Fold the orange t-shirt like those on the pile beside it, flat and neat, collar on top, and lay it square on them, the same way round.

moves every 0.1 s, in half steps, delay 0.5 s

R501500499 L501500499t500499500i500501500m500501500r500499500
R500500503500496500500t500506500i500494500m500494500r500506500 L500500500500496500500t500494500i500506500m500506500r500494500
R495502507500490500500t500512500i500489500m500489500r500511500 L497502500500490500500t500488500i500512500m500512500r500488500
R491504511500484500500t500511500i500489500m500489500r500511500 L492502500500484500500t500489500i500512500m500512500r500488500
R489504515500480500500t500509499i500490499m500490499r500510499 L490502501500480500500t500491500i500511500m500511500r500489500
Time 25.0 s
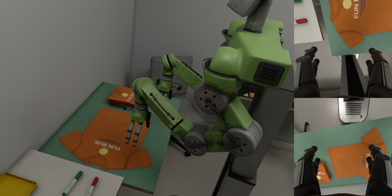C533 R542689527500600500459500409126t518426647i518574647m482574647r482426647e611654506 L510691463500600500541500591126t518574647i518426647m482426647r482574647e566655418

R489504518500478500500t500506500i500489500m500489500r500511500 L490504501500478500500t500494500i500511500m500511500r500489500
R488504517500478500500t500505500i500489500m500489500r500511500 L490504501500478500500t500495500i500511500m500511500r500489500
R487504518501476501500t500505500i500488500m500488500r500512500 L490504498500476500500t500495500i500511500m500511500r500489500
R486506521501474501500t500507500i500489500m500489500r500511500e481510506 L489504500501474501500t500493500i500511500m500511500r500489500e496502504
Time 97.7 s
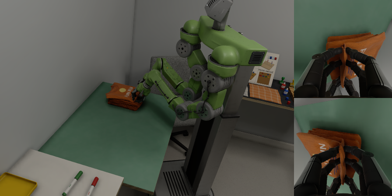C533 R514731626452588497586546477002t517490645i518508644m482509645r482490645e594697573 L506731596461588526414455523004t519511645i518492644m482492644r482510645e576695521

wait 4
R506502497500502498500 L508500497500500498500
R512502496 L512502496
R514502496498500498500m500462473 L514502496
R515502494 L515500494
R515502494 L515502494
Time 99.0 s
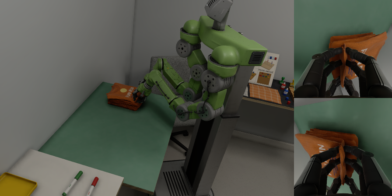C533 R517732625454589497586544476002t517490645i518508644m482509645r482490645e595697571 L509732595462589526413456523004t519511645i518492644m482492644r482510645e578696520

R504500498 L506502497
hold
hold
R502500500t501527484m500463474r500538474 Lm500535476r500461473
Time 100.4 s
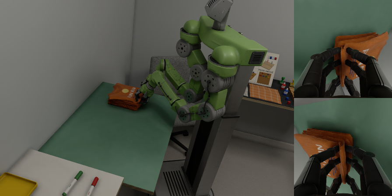C533 R520733624454589497586544476017t518483647i518516647m482516647r482484647e596697569 L512732595462589526413456523017t518517646i518484646m482484646r482516646e580697518

R504498498502500498500t500494500i500506500m500506500r500494500e500510502 Lt500505500i500495500m500495500r500505500
R504498498t500498500i500502500m500502500r500498500e498506502 L504498498t500502500i500498500m500498500r500502500
R506498497t500494500i500506500m500506500r500494500e498502500 L504496498t500506500i500494500m500494500r500506500
Rt500498500i500502500m500502500r500498500 L506498497t500501500i500498500m500498500r500502500
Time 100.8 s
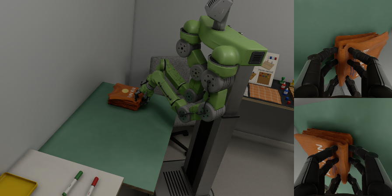C533 R520732624454589497586544476024t518480647i518520647m482520647r482480647e596696568 L512732595462589526413456524025t518520647i518479647m482479647r482520647e580696518

R506498497t500495500i500506500m500506500r500494500 L506498499t500505500i500494500m500494500r500506500
R506498497498500498500i500504500 L506498499500500498500r500504500
R504498498 L506498497
R504498499
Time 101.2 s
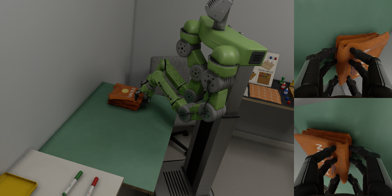C533 R521732624455589497587543477035t518475647i518525647m482525647r482475647e596698568 L513732594463589526413457524034t518525647i518475647m482475647r482525647e580696518

hold
hold
hold
hold
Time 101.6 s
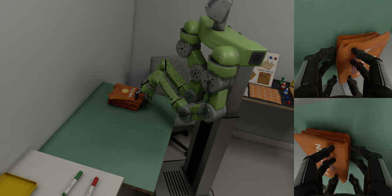C533 R522732624455589496587543476044t518470647i518530647m482530647r482470647e596698568 L514732594464590526412458524044t518530647i518470647m482470647r482530647e580696518

hold
hold
L500500500
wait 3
R502492498e502490498 L502492498e502486498
R504484498t500499500e502492500 L504486498t500501500e502484500
R504482498e498498502 L504482498e500492502
R504482498t500499500i500501500m500501500r500499500e497504504 L504482498i500499500r500501500
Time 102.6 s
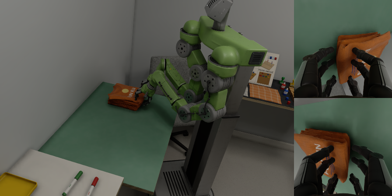C533 R522732624455589496587542476045t518470647i518531647m482531647r482469647e596697568 L514732594464590526412458524045t518530647i518469647m482469647r482530647e580696518

R502478498e497502506 L502476500
R502476498t500498500i500502500m500502500r500498500 L502478498t500502500i500498500m500498500r500502500
R502476498 L502476498
R502476498t500498500i500502500r500498500 L502474498r500502500
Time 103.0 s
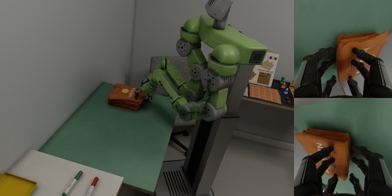C533 R522730623455589496587543476046t518469647i518531647m482531647r482469647e596696568 L514730594464590526412458524046t518531647i518469647m482469647r482530647e580694518

R500474500i500502500m500502500 L502474498t500502500i500498500m500498500r500502500
R500474502t500498500i500502500r500498500 L499474496r500502500
R501474506t500497500i500503500m500503500r500497500 L497474492t500503500i500497500m500496500r500503500
R500474512t500498500i500502500 L494474487t500502500m500498500
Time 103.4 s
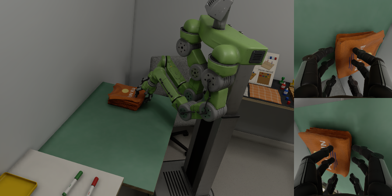C533 R523724623455589496587543476049t518467647i518532647m482532647r482468647e595696569 L515724594464590526412458524049t518533647i518468647m482468647r482532647e580693518

R500474516t500495500i500505500m500505500r500495500 L492474481t500505500i500495500m500495500r500505500
R501474520t500498500i500502500m500502500r500498500 L489474477t500502500i500498500m500498500r500502500
R499474524t500493500i500507500m500507500r500493500 L487474473t500506500i500493500m500493500r500507500
R498474529t500498500i500503500m500503500r500498500 L486476468t500502500i500497500m500497500r500503500
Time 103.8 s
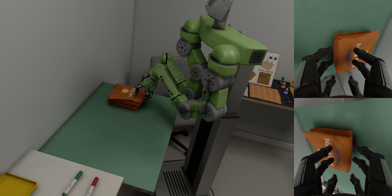C533 R523719624455589496587543476053t518466647i518534647m482534647r482466647e593696571 L514719593464590526412458524053t518534647i518466647m482466647r482534647e579691519

R498476529t500493500i500507500m500507500r500493500 L484476466t500507500i500493500m500493500r500507500
R498478531t500498500i500503500m500503500r500497500 L484478466t500502500i500498500m500498500r500502500
R498478533t500493500i500507500m500507500r500492500 L484480466t500507500i500493500m500493500r500507500
R498480533t500498500i500503500m500503500r500497500 L483482464t500502500i500497500m500497500r500503500
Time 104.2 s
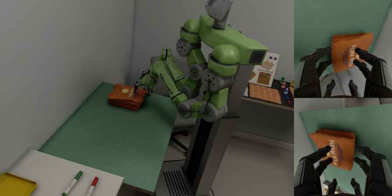C533 R522714629455589496587543476061t518461647i518538647m482538647r482462647e588694575 L512713589464590526412458524061t518539647i518462647m482462647r482538647e578689518

R498482533t500493500i500508500m500508500r500493500 L484482466t500507500i500492500m500492500r500508500
R498482531t500497500i500503500m500503500r500497500 L484484468t500503499i500497499m500497499r500503499
R498484529t500492500i500508500m500508500r500492500 L484484468t500508499i500492499m500492499r500508499
R499486524t500491499i500509499m500509499r500491499 L486486472t500509500i500491500m500491500r500509500
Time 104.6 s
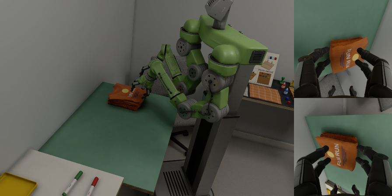C533 R521708637455589496587542476075t518454647i518545647m482545647r482455647e583692582 L507708580464590526413458524074t518545647i518455647m482455647r482545647e577688515

R500492514 L494490483m500492500
Rt500496500i500505500 Li500495500
R502498498i500502500r500498500
L502500500
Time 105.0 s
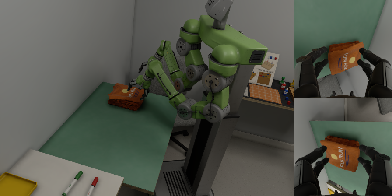C533 R520705643456589496587542476085t519449647i518550647m482550647r482450647e579690588 L504705574464590526412458524084t518550646i518450647m482450647r482550646e576687513

hold
hold
R487502492499500494500t500504500i500497500m500497500r500504500 L499502510497500494500t500497500i500502500m500502500r500499500
R470504484499500490500t500509500i500490501m500489501r500511501 L497504523497500490500t500492500i500510501m500510501r500491501
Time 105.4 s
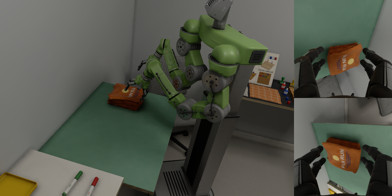C533 R520704645455589496587542476101t519442647i518558647m482558646r482442646e578689590 L502704572464590526412458524100t518558647i518442647m482443647r482557647e576687513

R461504481498500488500t500503500i500498500m500498500r500502500 L496504529496498488500t500497500i500504500m500503500r500497500
R459506479498500486500t500509501i500487501m500487501r500513501e488484516 L496506529494498487500t500493501i500511501m500511501r500489501e486492516
R457506479498500486500t500497500i500499500m500500499r500500499 L496506529494500487500t500502500i500500499m500500499r500500499
R457508477498500486500t500500499i500498500m500498500r500502500 L496508531494500485500t500499499i500502499m500502499r500498499
R457508477498500486500t500500499 L498510531494500485500t500499499r500500499
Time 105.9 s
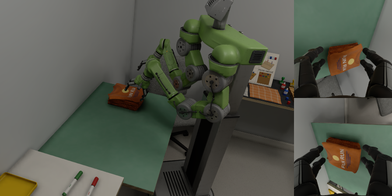C533 R517705643459591496589539476094t519446647i518555647m482554647r482446647e577689591 L502705575467591524411462524094t518555647i518445647m482445647r482555647e573685515

R457508477498500486500t500504500i500492500m500491500r500509500 L496508531496500486500t500495500i500508500m500508500r500492500
R459510477498500486500t500502500i500499499m500498500r500502500 L496510531496500486500t500484500i500525498m500525498r500475498
R459510477498500486500t500505500i500497500m500497500r500503500 L496512529494500487500t500496500i500503500m500503500r500497500
R459510479498500486500t500510500i500490499m500490499r500510499 L498512529495498489500t500502500i500498500m500498500r500502500
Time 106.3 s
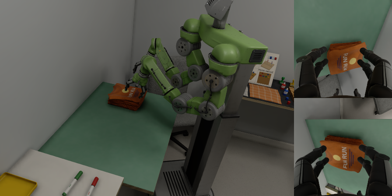C533 R508707640468595494592529476084t519449647i518548647m482548647r482452647e573686595 L501706581476595520408471525085t518552647i518451647m482451647r482550647e567680522

R461512479498500488500t500501500i500498500m500498500r500502500 L498512529496498488500t500501500i500493501m500492501r500507501
R465514480498500488500t500502500i500499500 L497514527496500488500t500499500i500497500m500497500r500503500
R467514482499500490500t500501500i500501500m500502500r500498500e467484508 L497514523496500488500t500499500i500501500m500501500r500499500e486492514
R472514485499500492500t500503500 L499516520499500490500t500499500i500503500m500503500r500498500
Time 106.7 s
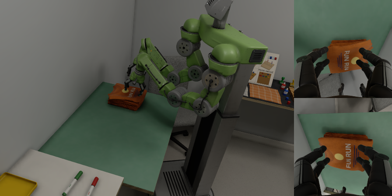C533 R499709635480598493595518475079t519451647i518546647m482545647r482455647e566683599 L500709588487598516405483526062t518542647i518464646m482465646r482536646e560675529

R476514487499500492500m500499500r500501500e474488505 L498516518497500492500t500495499i500509499m500509499r500491499e487496512
R480516488499500494500t500502500i500496500m500496500r500504500e478490505 L500516514497500494500t500498500i500502500m500502500r500498500
R487516490499500496500t500506499i500490499m500490499r500510499e484496504 L501516510499500496500t500499500i500498500m500498500r500501500
R493518493t500501500i500499500m500500499r500500499e492504501 L503516506500500498500
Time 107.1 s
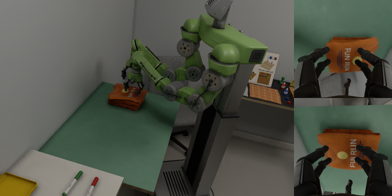C533 R489713630492599492597506475070t518456647i518542647m482542647r482458647e558679602 L499713595497599512403494525070t518543647i518458647m482458647r482542647e555671535

R498518496i500503500m500503500r500497500e496506501 L502518502
R502518498500500500500 L502518500
R504520498 L502522498r500501500e498498498
R502522500i500501500 L502522498e498496498
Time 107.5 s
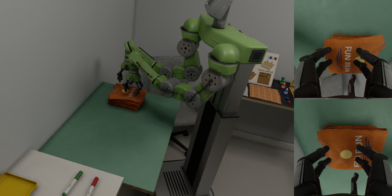C533 R484717628497600491597500475062t518460646i518538646m482538646r482462646e553677603 L498717598502599510403500525063t518541647i518462647m482462646r482538647e552670539

R502522500 L502522498e500502498
R502518500 L504520498
R502514498 L504514498
R504514498 L502514498
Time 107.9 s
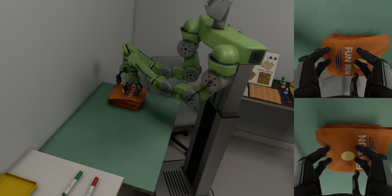C533 R484722627498600490597500475065t518460647i518540646m482540646r482460646e553679603 L499721599503600509403500526066t518541647i518460647m482460647r482540647e552671539

R504512499 L502512498
R502510500 L502510498
R502508498 L502510498
R502508498 L504508498
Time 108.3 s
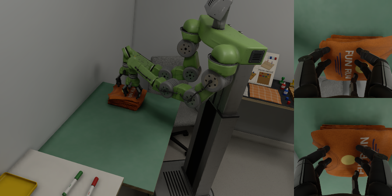C533 R484727628498600490597500475065t518460647i518541646m482540646r482460646e554682602 L498727599503600510403500526066t518541647i518460647m482460647r482540647e552672539

R502508498 L504506498
R502506500 L502506500
R504504499 L502504500
L502504498
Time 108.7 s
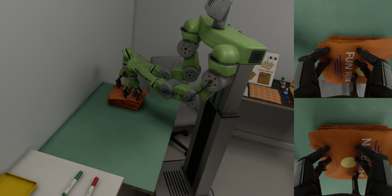C533 R484729628498600491597500475065t518460647i518541646m482540646r482460646e554683602 L498730599503600510403500526066t518541647i518460647m482460647r482540647e552673539

R502502498 Lt501499500
L502502498
R502502500
hold
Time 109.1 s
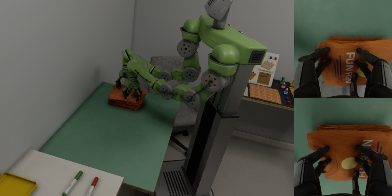C533 R484731628498600491597500475065t518460647i518541646m482540646r482460646e554684602 L498731599503600510403500526066t518541647i518460647m482460647r482540647e552673539

hold
Rt500499500
Lt499500500
hold
